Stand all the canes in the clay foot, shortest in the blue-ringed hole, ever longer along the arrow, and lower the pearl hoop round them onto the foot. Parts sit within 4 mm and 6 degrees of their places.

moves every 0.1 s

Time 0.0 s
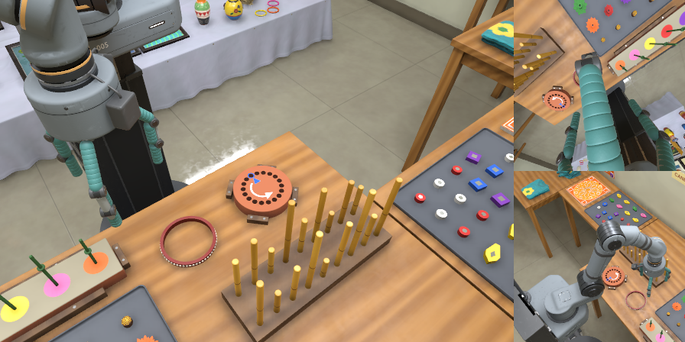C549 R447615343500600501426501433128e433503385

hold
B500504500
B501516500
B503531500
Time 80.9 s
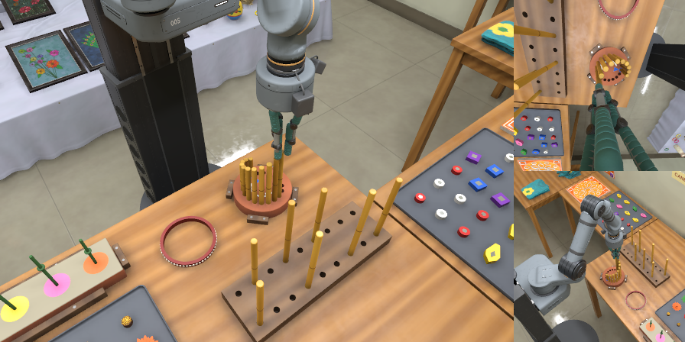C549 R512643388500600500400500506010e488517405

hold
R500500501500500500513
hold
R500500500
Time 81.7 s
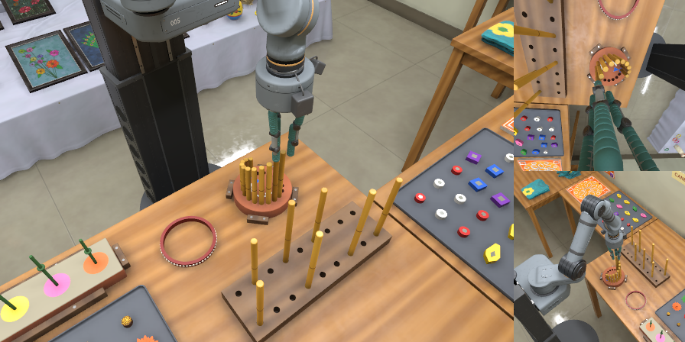C549 R511643388500600500400500506024e488517405

R500488499
R498478496
R495478484
R492485471
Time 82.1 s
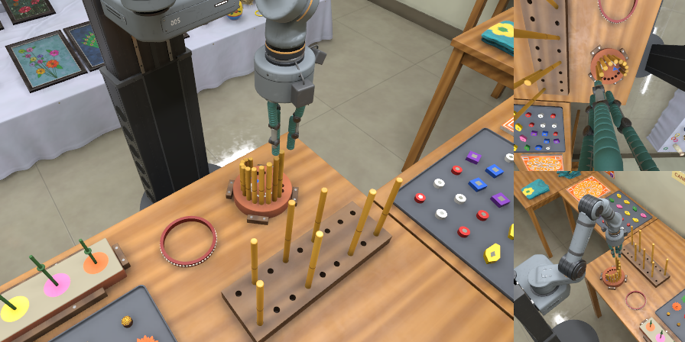C549 R511636386501600500400501506024e483513407

R490491460
R488492454
R488492452
R489492452
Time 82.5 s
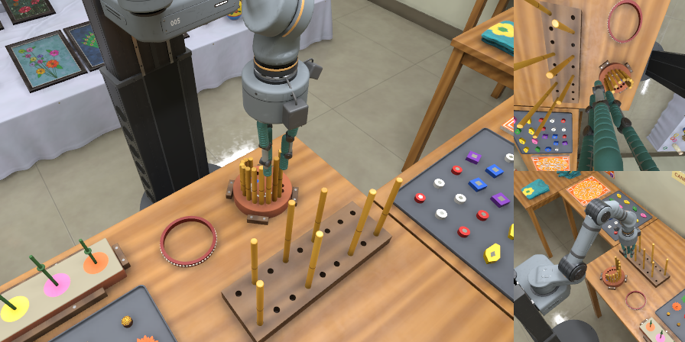C549 R506632367501600501400500506024e478516398

R489494452499500501500
R489496452
R488502452
R488508453
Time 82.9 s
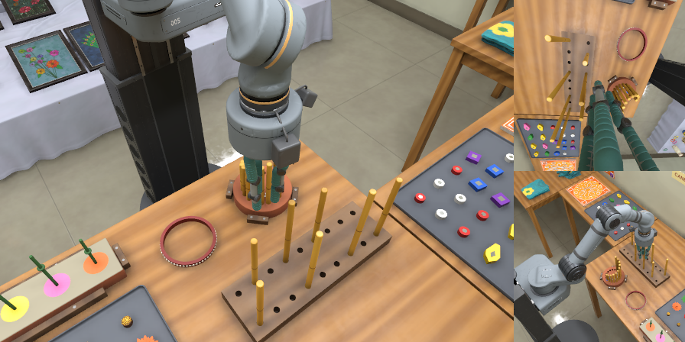C549 R501630347500600501400500506024e476523387

R490515462
R494520474
R498522487
R500520496
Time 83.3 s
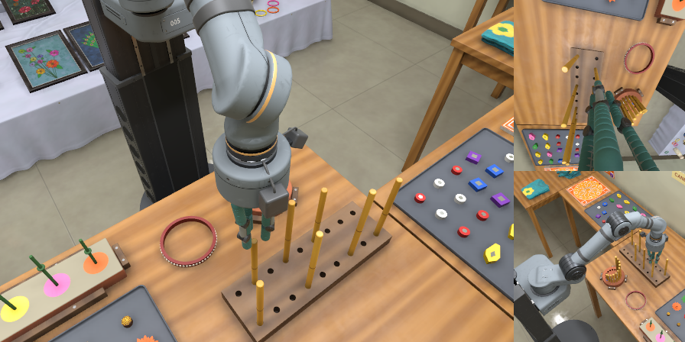C549 R498638335500600501400500506024e475534379

R501512499
R500504500
hold
hold
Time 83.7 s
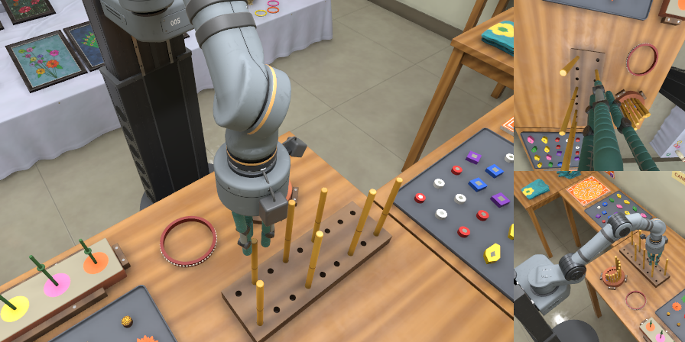C549 R498641334500600501400500506024e476535378

R501500500500500500484
hold
hold
hold
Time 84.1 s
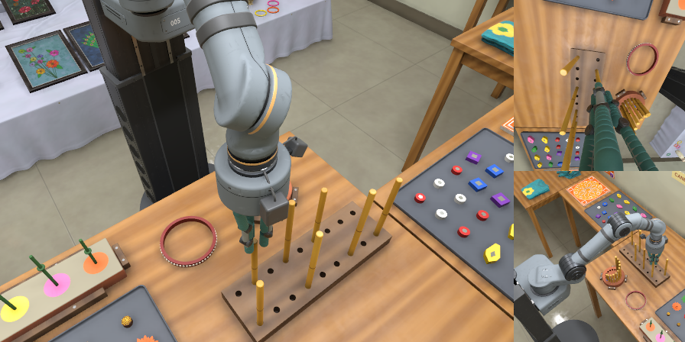C549 R498641334500600501400500506012e476535378

hold
hold
hold
R500500500500500500496
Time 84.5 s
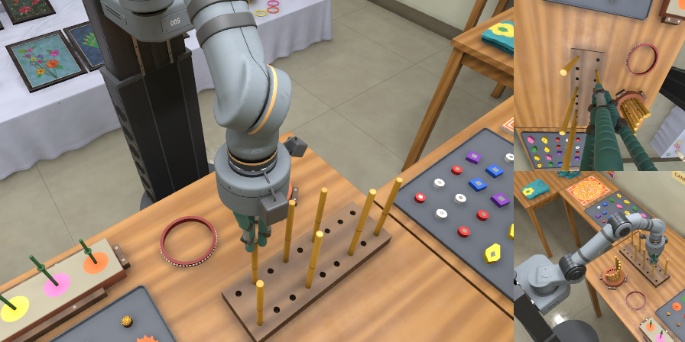C549 R498641334500600501400500506010e476535378

R500498500500500500504
R500487500
R500476501
R501471504
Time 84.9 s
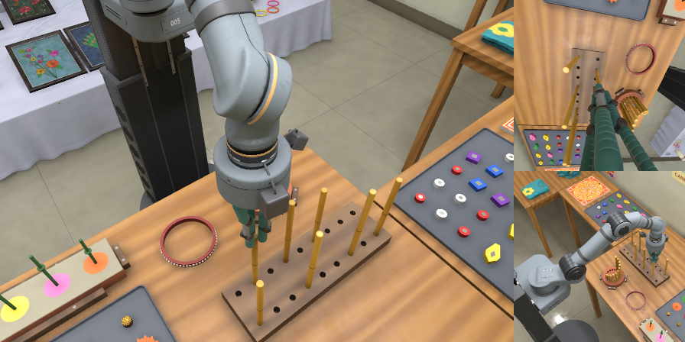C549 R498636334500600500400500506010e475532380

R504474510500500500500
R510484523
R516495535
R520500543e508484523
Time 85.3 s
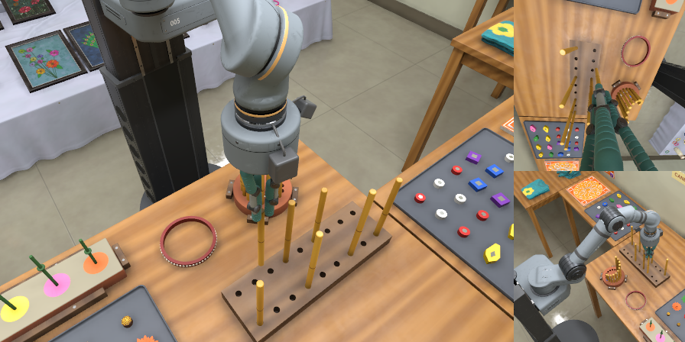C549 R502629343500600500400500506010e476524387

R520501546
R518502547
R519502547
R520502546
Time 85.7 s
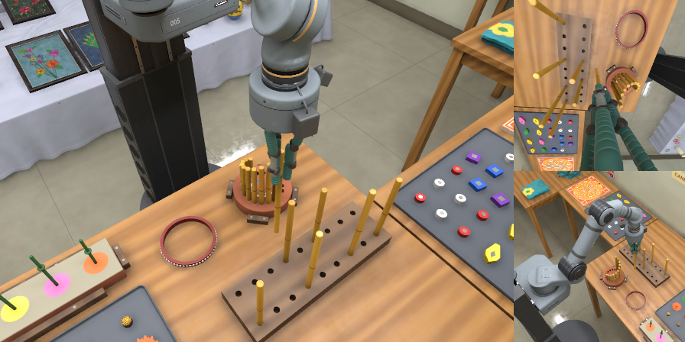C549 R510629363500600499400500506010e480517397

R520501547
R519501546
R517502545
R506502537
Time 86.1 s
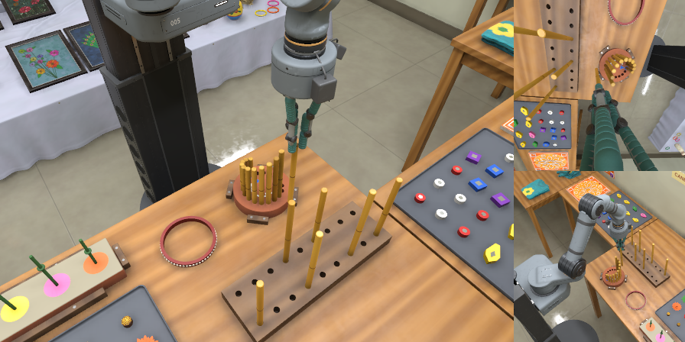C549 R518630383500600499400500506010e486513408

R494502528
R485506519501500499500
R483510512
R489508505
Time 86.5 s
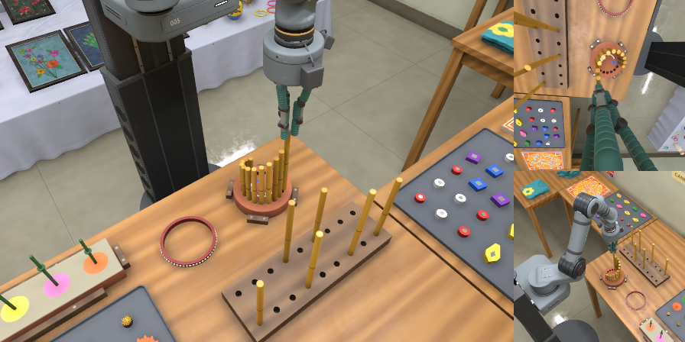C549 R514633392500600499400500506010e485511412

hold
hold
hold
R500502500
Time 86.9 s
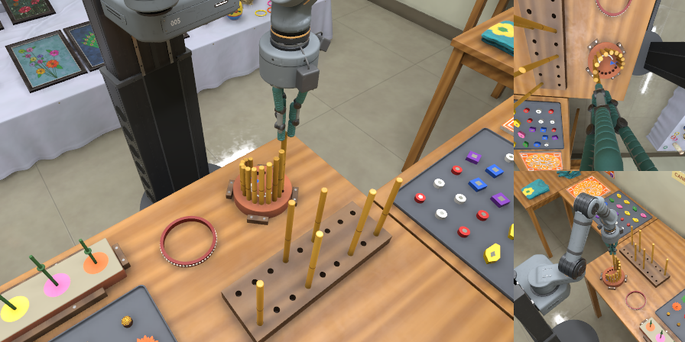C549 R513633393500600500400500506010e484511412

R501504499
R501507500
R501510500
R500514500
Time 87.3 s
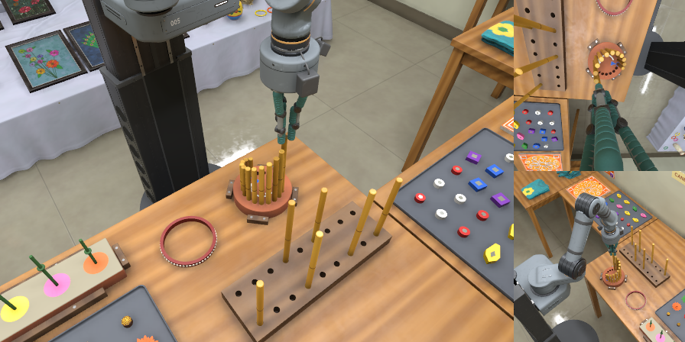C549 R513636392500600500400500506010e486513410

R500515500
R500510499
hold
hold
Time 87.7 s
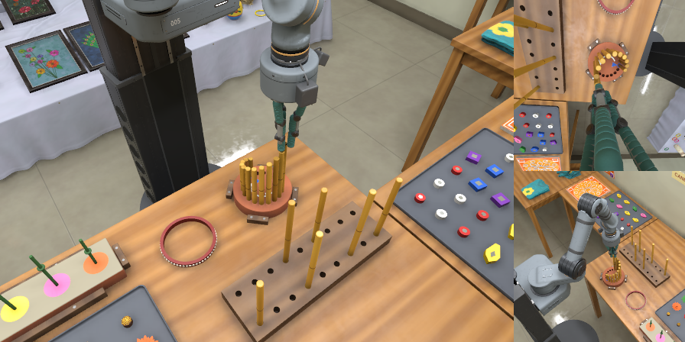C549 R513641392500600500400500506010e489515409

hold
R500500500500500500513
hold
hold
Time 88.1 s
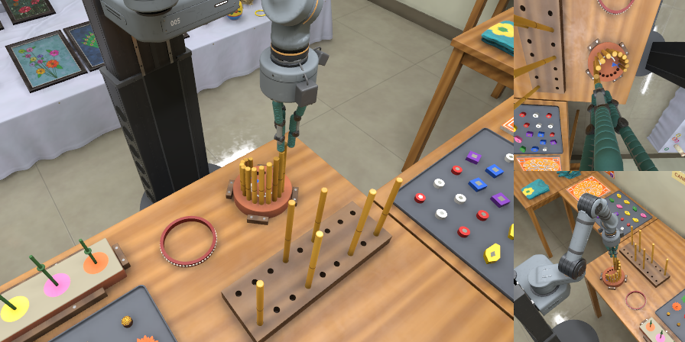C549 R513641392500600500400500506016e489515409

hold
R500498500
R499488497
R498477491
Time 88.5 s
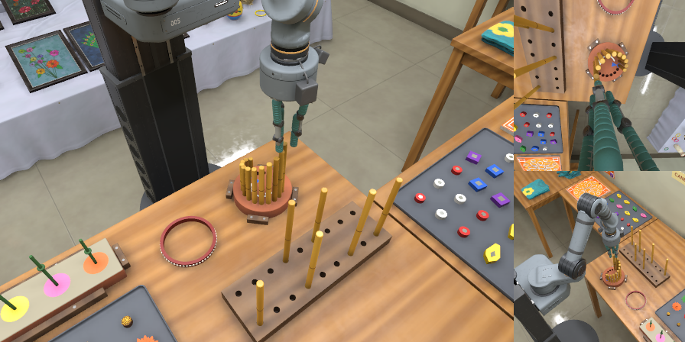C549 R513639392500600500400500506024e487514409

R496476476
R493481461
R491485450
R490486447
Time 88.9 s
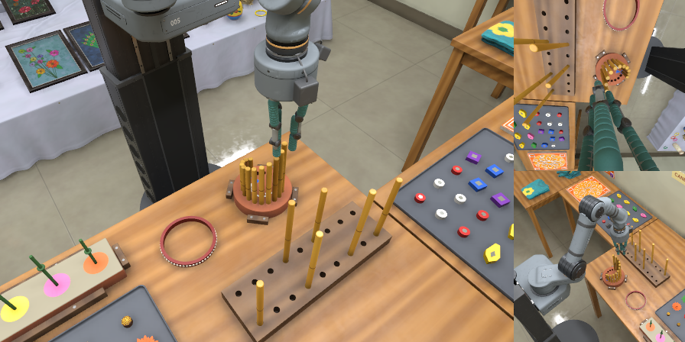C549 R511629377500600500400500506024e480513405

R490486447
R492486447
R492490446
R492495445498500500500
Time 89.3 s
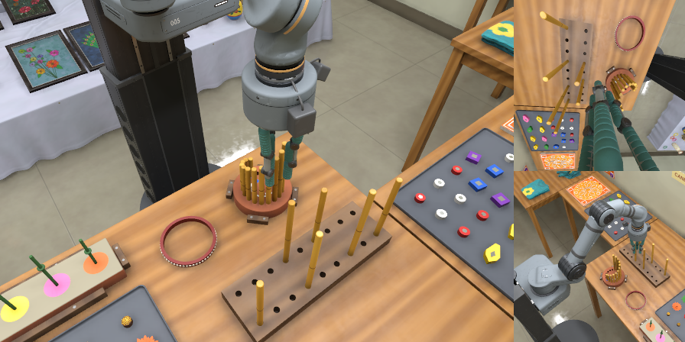C549 R507624354500600501400500506024e477518394

R492501444497500500500
R493507446497500500500
R493513446496500500500
R492516447
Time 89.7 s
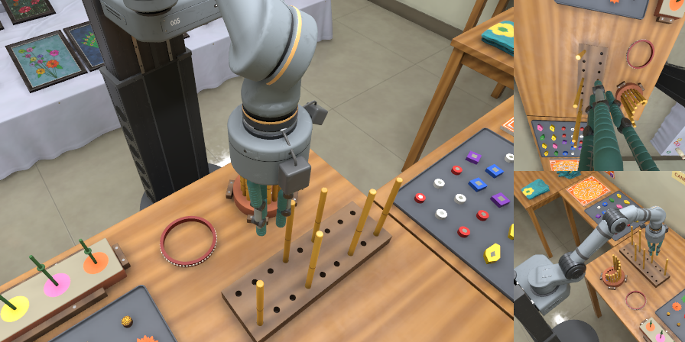C549 R503626331500600498400500506024e477531381

R493518452497500499500
R494520460497500499500
R497523476
R500523489
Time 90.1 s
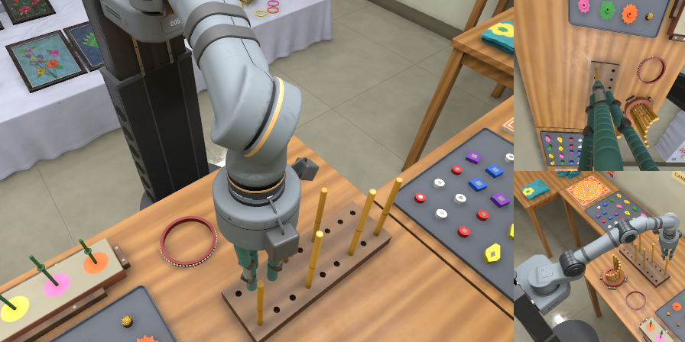C549 R500635315501600497400501506024e478549371

R503515497
hold
hold
hold
